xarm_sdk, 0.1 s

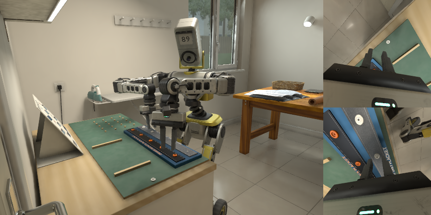R 354 -83 870, 4 8 -100, -88 48 0, 27. L 638 232 940, 16 5 -99, 28 -96 0, 27. Base. Camera 1158 608 1245, -77 -59 -25, -60 80 -4
right.set_servo_cartesian([354.5, -83.5, 869.6, 180.0, 5.2, -118.6])
right.set_gripper_position(205)
left.set_servo_cartesian([638.1, 231.8, 940.4, 180.0, -9.8, 16.5])
left.set_gripper_position(206)
base.move(0.0, 0.0, 0.0)

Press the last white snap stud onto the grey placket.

right.set_servo_cartesian([357.1, -87.7, 894.1, 179.9, 1.7, -118.6])
left.set_servo_cartesian([661.1, 203.2, 922.4, 180.1, -13.3, 14.7])
